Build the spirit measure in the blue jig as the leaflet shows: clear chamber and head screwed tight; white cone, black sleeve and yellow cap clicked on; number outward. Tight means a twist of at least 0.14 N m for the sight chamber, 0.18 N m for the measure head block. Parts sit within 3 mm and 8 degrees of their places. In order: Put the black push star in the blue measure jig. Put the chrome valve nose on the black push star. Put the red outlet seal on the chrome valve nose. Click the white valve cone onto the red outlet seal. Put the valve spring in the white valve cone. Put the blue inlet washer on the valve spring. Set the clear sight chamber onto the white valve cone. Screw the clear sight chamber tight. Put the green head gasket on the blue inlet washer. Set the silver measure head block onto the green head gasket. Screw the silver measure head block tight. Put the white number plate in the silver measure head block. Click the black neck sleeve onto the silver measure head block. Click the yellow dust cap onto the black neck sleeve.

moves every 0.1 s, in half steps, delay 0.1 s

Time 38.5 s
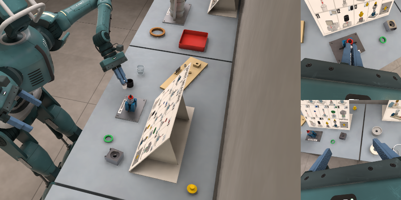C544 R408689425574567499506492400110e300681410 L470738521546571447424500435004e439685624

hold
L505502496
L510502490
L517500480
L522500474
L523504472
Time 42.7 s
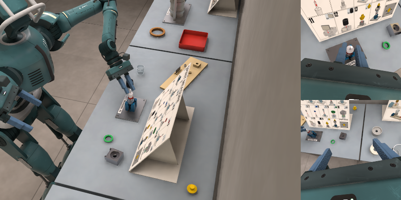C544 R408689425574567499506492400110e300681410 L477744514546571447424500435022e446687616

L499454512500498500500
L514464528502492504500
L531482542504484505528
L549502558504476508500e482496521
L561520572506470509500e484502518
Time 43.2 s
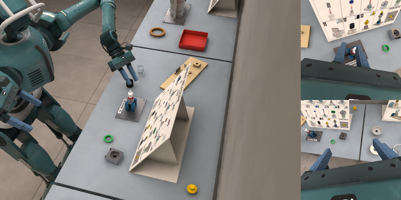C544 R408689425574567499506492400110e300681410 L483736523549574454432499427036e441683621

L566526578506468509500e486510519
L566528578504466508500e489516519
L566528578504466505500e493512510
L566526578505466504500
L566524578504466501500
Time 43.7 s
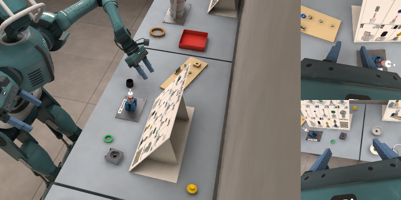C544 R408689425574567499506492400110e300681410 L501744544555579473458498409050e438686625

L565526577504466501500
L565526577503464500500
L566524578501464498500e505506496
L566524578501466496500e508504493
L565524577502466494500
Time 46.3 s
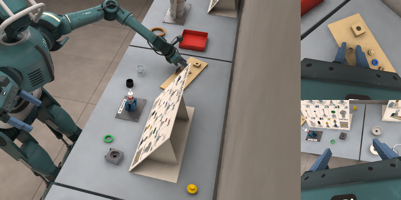C544 R408689425574567499506492400110e300681410 L547767593567572519527500404025e448699614

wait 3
L500500500500500500497
hold
L500500500500500500497
hold
hold
L500490500
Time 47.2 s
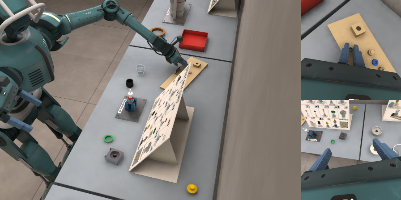C544 R408689425574567499506492400110e300681410 L547767593567572519527500404011e448699614

L498476499
L492460491500502500500
L481450481500506503500e487468515
L464448464499512504500
L448454449501518506500
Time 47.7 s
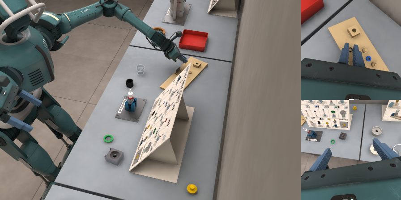C544 R408689425574567499506492400110e300681410 L543756588567573515522500402011e445693618

L436458438500522507500
L432458433500526507500
L432458430501526506500
L430458429501526506500e481478516
L430458429499526504500e483478513
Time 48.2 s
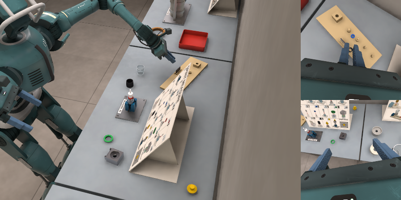C544 R408689425574567499506492400110e300681410 L524744570565576500499501400011e439687624

L429460431499526504500e486482509
L430466429499526504500e490486507
L429470428498528503500e493488502
L426482426497528500500e496492502
L424492424498528499500e502490494
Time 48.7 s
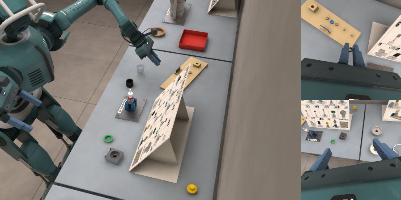C544 R408689425574567499506492400110e300681410 L507736553561578485476500403011e436684626

L425498423498528499500
L425500423497528498500
L424500424498528496500
L424500424498528496500e518490479
L426498426496528495500e519486474
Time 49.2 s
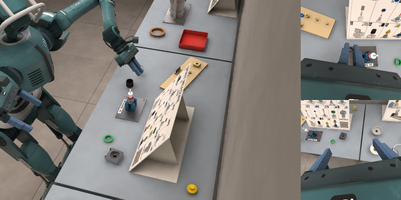C544 R408689425574567499506492400110e300681410 L486735532557575468452500412011e439682623

L431498432496526495500e520488470
L448500449496520495500e516494475
L468500466498512496500
L485500484498506499500
hold
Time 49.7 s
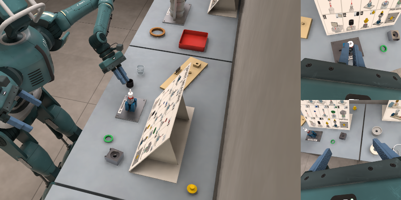C544 R408689425574567499506492400110e300681410 L471735518554572456437500423011e444680616

hold
hold
hold
L505500496
L512500491
L519502484
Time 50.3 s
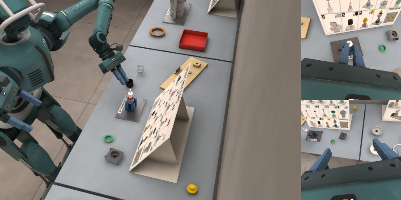C544 R408689425574567499506492400110e300681410 L472735518553572456437500423011e444680615

L526504482
L523508482
L517512487
L510520493
L504526498
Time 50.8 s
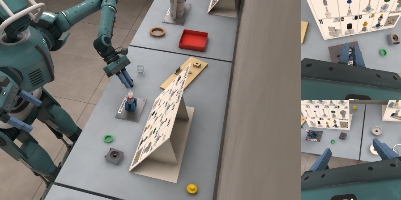C544 R408689425574567499506492400110e300681410 L478737513553572456437500423011e447681611

L500528500
L500526500e505508496
L500520500
L500510500
hold
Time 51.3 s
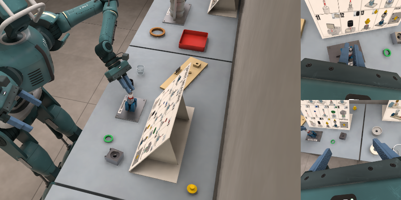C544 R408689425574567499506492400110e300681410 L478743513553572456437500423011e449684610

L500502500
hold
hold
L500500500500500500514
hold
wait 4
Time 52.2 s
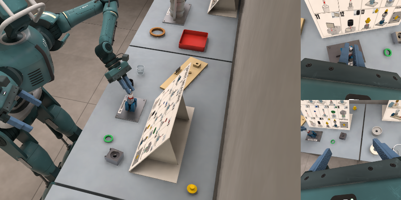C544 R408689425574567499506492400110e300681410 L478744513554572456437500423013e449684610

hold
hold
L499498502
L495492504
L490486510
L484476518500498500500
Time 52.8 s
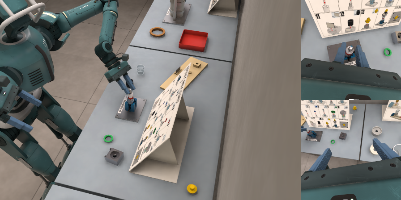C544 R408689425574567499506492400110e300681410 L477743514554572456437500423025e448683611

L481470526502496501500
L501478536502486507500
L528494543503476512500e487488515
L555512550504466515500e494494505
L573526556505456516525e505502494
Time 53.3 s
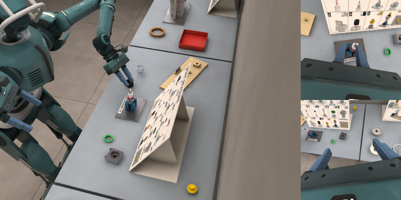C544 R408689425574567499506492400110e300681410 L477738522554575463445498417025e444681616

L579530558505452516500e511504485
L579530558505450514500
L581528559506450509500
L581528559505450506500
L579528558506450502500
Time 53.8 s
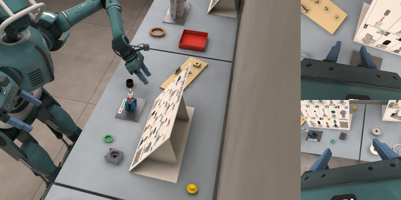C544 R408689425574567499506492400110e300681410 L498746537554584491487498401050e447682612

L579526558507448498500e523508462
L581524559508448496500e522508459
L581524559508450493500e524512453
L579526558505452489500
L577524557508452486500
